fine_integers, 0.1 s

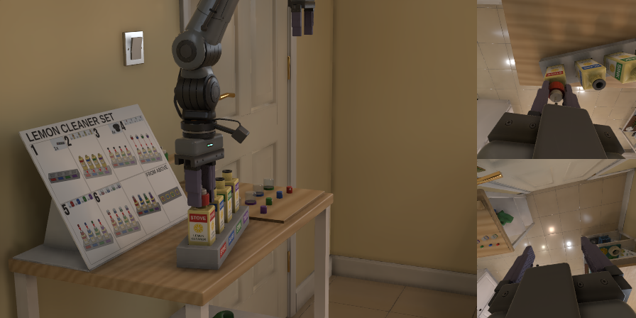R 348 -394 410, 0 0 -100, 0 -100 0, 94. L 184 617 133, 0 0 -100, -16 -99 0, 30. Base. Camera -477 1834 505, 42 -88 -21, -90 -43 -1
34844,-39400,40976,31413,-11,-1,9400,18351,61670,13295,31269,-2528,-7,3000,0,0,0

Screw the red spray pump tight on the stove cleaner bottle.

34844,-39404,40980,31412,-11,-1,9400,18309,61639,13293,29845,-9701,-22,1289,-6,19,0
